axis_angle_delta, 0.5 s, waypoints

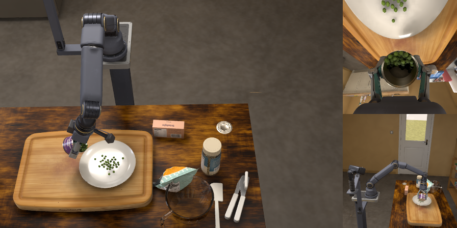R 622 -78 140, -6 -37 -93, 99 -15 0, 62. Camera 1501 262 1430, -62 -1 -79, 1 100 -2

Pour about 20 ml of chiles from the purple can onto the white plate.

position: 0.1 1.2 -0.3; rotation: 0.94 -0.22 -0.26 7.2; gripper: 5.6
